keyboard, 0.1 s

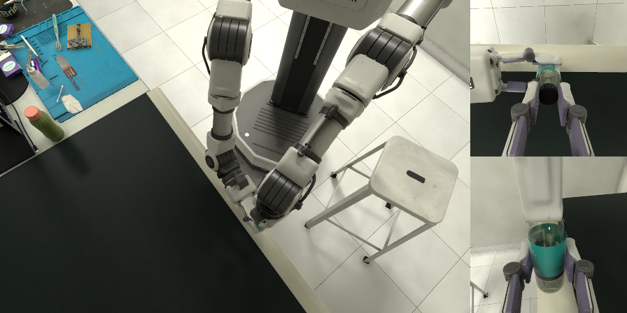R 105 831 164, 54 18 -82, -84 1 -55, 33. L 104 759 167, 0 100 0, 56 0 -83, 22. Camera 904, 3 92 40, 100 -4 0

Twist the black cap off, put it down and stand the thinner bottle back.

R> x9 L> q11 x22
